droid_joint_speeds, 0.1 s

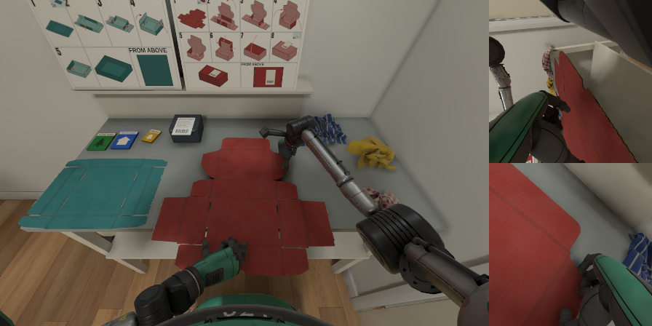R joints 43 13 -31 65 20 -75 23, 590 -146 810, -26 0 -96, 96 0 -26, 30, tips 16 16 107, 16 78 107, 6 43 74, -10 40 66, -21 39 59. L joints -16 52 -50 133 -31 -26 -17, 277 49 827, 82 -1 -57, 2 100 2, 67, tips 15 12 123, 16 -95 126, 6 -44 75, -10 -41 66, -21 -39 59. Torso joints 307. Base. Head 0 45. Camera 108 0 1360, 66 0 -75, 0 -100 0

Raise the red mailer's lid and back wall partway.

[-0.01, 0.00, 0.00, 0.02, 0.00, 0.00, 0.01, 0.69, 0.000, 0.000, 0.000, 0.000, 0.000, 0.000, 0.000, 0.000, 0.000, 0.000, 0.000, 0.000, 0.000, 0.000, 0.000, 0.74, -0.21, -0.16, -0.34, 0.67, -0.10, -0.24, 0.26, 0.000, 0.000, 0.000, 0.000, -0.017, 0.000, 0.000, 0.000, 0.000, 0.000, 0.000, 0.000, 0.000, 0.000, 0.000, 0.000, 0.000, 0.000, 0.00, 0.00, 0.00]
